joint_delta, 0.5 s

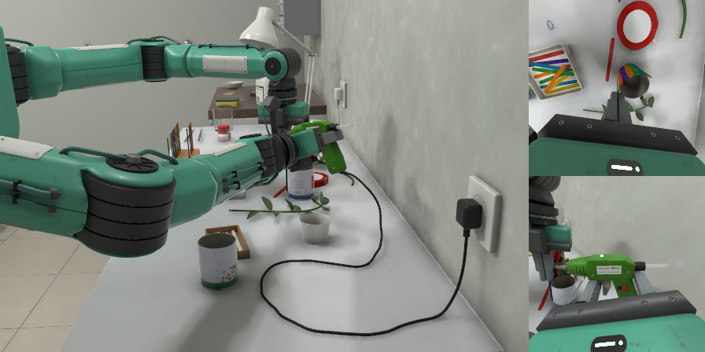R joints 76 4 -92 75 158 25 80, 735 241 181, 68 73 -3, 69 -62 37, 55. L joints 89 54 -90 85 89 -89 -81, 652 393 113, 1 0 -100, 92 -38 0, 1. Torso joints 523. Base. Camera 636 -801 438, -3 95 -30, 100 2 -4

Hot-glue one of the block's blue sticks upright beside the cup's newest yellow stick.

L490500500494497508498499 B500500500
